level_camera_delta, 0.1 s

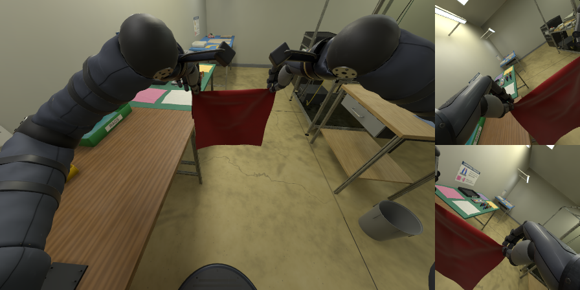R 160 174 417, -8 90 43, -9 -44 90, 0, tips 16 44 122, 21 58 125, 4 55 124, -12 53 122, -27 55 110. L -62 173 412, 6 90 44, -3 44 -90, 0, tips 15 -41 125, 22 -53 127, 4 -51 125, -13 -47 122, -28 -49 109. Base. Head 0 44. Camera 1370, 0 70 72, 100 0 0

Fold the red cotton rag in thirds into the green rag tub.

R500500500t501508497i500492497m500499500r500500500l500500500 L499500500500500500501t502480492i498514495m500505498r500500500l500500500 B501500480
